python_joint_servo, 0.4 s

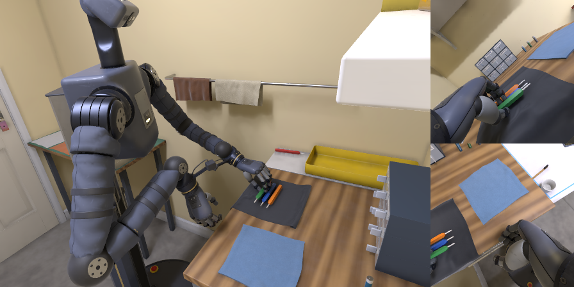R joints -7 38 -40 142 4 -95 151, 328 -138 190, 40 60 -70, 14 -79 -60, 30, tips 14 24 124, 21 69 125, 4 70 125, -13 70 122, -28 71 109. L joints 21 29 -57 103 -3 -28 36, 508 -2 160, 42 -27 -86, -65 58 -50, 13, tips 15 -32 124, 21 -61 125, 4 -60 125, -13 -57 122, -27 -57 109. Torso joints 830. Base. Camera 363 -815 768, -3 90 -44, 100 -1 -8
right.servo_j([-0.123, 0.658, -0.698, 2.473, 0.076, -1.652, 2.639])
right.gripper.move(0.030)
right.move_thumb(0.014, 0.024, 0.124)
right.move_index(0.021, 0.069, 0.125)
right.move_middle(0.004, 0.070, 0.125)
right.move_ring(-0.013, 0.070, 0.122)
right.move_little(-0.028, 0.071, 0.109)
left.servo_j([0.359, 0.514, -1.002, 1.798, -0.058, -0.493, 0.622])
left.gripper.move(0.013)
left.move_thumb(0.015, -0.032, 0.124)
left.move_index(0.021, -0.061, 0.125)
left.move_middle(0.004, -0.060, 0.125)
left.move_ring(-0.013, -0.057, 0.122)
left.move_little(-0.027, -0.057, 0.109)
torso.move(0.830)
base.move(0.000, 0.000, 0.000)

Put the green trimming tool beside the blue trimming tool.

right.move_thumb(0.015, 0.025, 0.124)
right.move_middle(0.004, 0.069, 0.125)
right.move_ring(-0.012, 0.070, 0.122)
left.servo_j([0.360, 0.514, -1.002, 1.800, -0.056, -0.496, 0.622])
left.gripper.move(0.017)
left.move_thumb(0.015, -0.030, 0.124)
left.move_index(0.021, -0.064, 0.125)
left.move_middle(0.004, -0.062, 0.125)
left.move_ring(-0.013, -0.060, 0.122)
left.move_little(-0.027, -0.060, 0.109)
base.move(0.000, 0.000, -0.001)
